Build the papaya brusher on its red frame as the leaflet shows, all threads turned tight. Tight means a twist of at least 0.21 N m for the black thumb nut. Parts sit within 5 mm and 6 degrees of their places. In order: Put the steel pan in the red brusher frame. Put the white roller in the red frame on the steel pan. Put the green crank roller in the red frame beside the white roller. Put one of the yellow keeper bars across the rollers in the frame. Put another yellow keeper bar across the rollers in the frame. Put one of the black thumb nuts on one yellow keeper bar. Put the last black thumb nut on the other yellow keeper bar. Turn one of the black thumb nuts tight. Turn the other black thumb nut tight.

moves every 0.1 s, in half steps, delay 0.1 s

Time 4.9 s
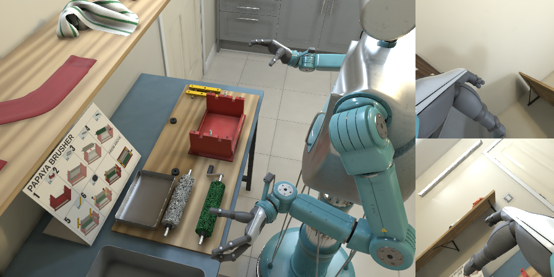C546 R553690544424485436444465575096t515488623i521606624m504606625e666694530 L503700359400496495495502600096t515512623i521394624m504394625e608701349

hold
B501497503
B502488509
B505476518
B508464526
B510455534
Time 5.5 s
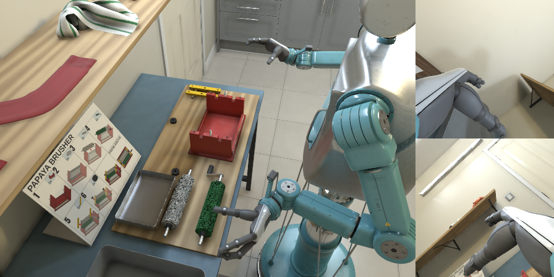C546 R550690548427485433441465573096t515488623i521606624m504606625e665694536 L507700361400496492492502600096t515512623i521394624m504394625e612701354

B512448539
B514443543
B515439546
B515439547
B514441545
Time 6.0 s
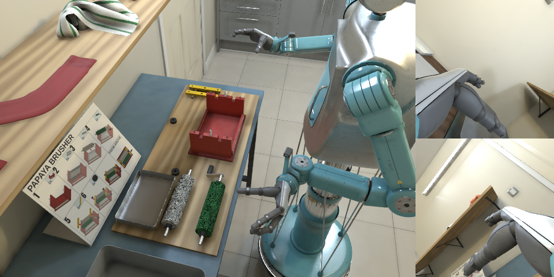C546 R538690568439485422430465562096t515488623i521606624m504606625e654694573 L526700377403496476476502597096t515512623i521394624m504394625e630701384

B513445542
B512451537
B510459531
B507469523
B504481515
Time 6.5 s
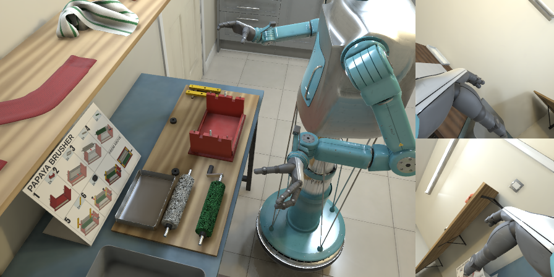C546 R525690584451485414421465551096t515488623i521606624m504606625e637694607 L541699393408496462462502592096t515512623i521394624m504394625e643701417

B502492507
hold
hold
hold
hold
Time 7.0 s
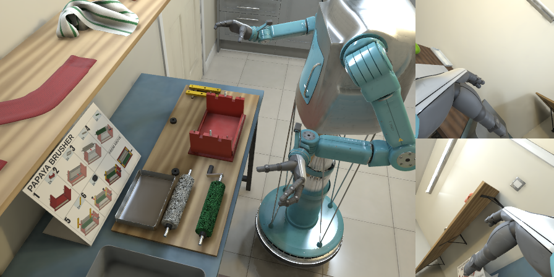C546 R523690584452485413421465550096t515488623i521606624m504606625e634694612 L542700394408496460460502592096t515512623i521394624m504394625e644701423

hold
hold
hold
R500506500 L500506500e501506509
R500516500e498506511 L500516500e505518521
R500528500e497514517 L500528500e505532525
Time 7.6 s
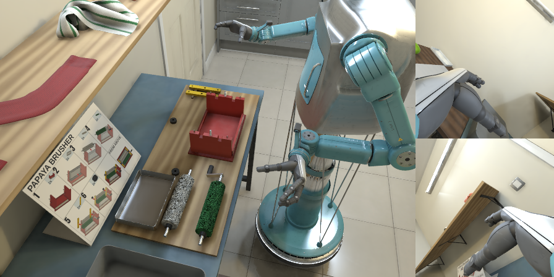C546 R523691585452485413421465550096t515488623i521606624m504606625e634695612 L542701394408496460460502592096t515512623i521394624m504394625e645701423

R500540500e496526515 L498538501e503540527
R498548501e495532511 L498548501e503542527
R498550501e494534509 L500550500e501542523
R500548500e496534508 L500548500e502540518
R500546500e497534507 L500544500e501540516
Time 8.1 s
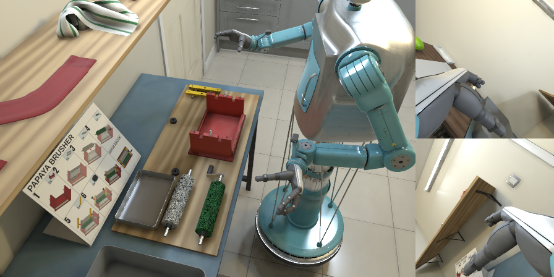C546 R523703585452485413421465550096t515488623i521606624m504606625e632701616 L542712394408496460460502592096t515512623i521394624m504394625e645711430

R500544500e497534507 L500542500e502538513
R500540500e499534506 L500538500e501538512
R500540500e499534506 L500540500e501538512
R500540500e497534507 L500542500e502538513
R499538498e497534507 L500540500e501538512
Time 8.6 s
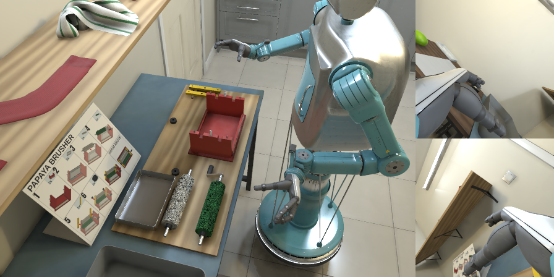C546 R523714585452485413421465550096t515488623i521606624m504606625e632711617 L542724394408496460460502592096t515512623i521394624m504394625e646722434

R499542498e497534507 L500542500e501538512
R500544500e497534507 L500544500e501538512
R500544500e499534506 L500544500e500536514
R500538500e499532506 L500538500e500534514
R500536500e499530506 L500536500e501534512
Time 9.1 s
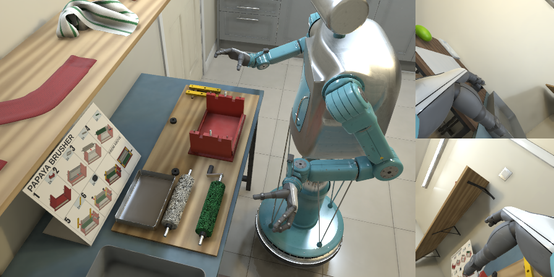C546 R523726585452485413420465550096t515488623i521606624m504606625e631720619 L542735394408496460460502592096t515512623i521394624m504394625e646732437

R500536500e498530508 L502538499e500534514
R500536500e498530508 L500536500e500534517
R501530502e499526510 L500530500e500534517
R500518500e499516510 L501518502e501524519
R500506500e498504508 Le501510516
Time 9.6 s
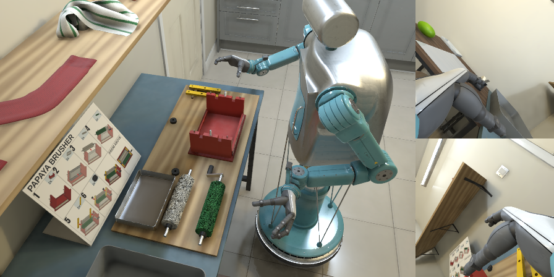C546 R523734585452485413420465550096t515488623i521606624m504606625e630728621 L542744394408496460460502592096t515512623i521394624m504394625e645741441

L502500499
hold
hold
hold
hold
R496500501502502499500
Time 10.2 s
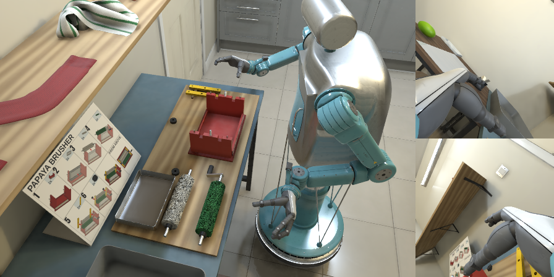C546 R523735585452485413420465550096t515488623i521606624m504606625e630728622 L542744394408496460460502592096t515512623i521394624m504394625e646742443

R488498503504506499500
R474496508509510499500e489502502
R461492510514514500500e482502505
R450490512519518497500e476504504
R441490513524520493500e475506502
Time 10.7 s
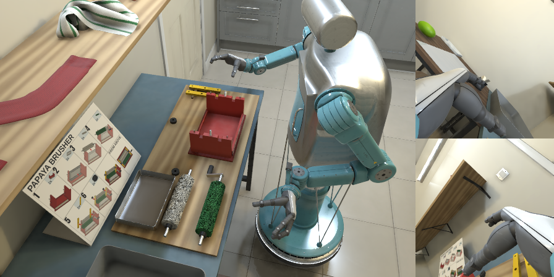C546 R516733587445493417425461553096t515488623i521606624m504606625e628729622 L542744394408496460460502592096t515512623i521394624m504394625e646743443

R436488512529522493500e468506502
R435486510532520490500e463506503
R436484505537516487500e462506504
R440484497542510484500e457504505
R449482486547502483500
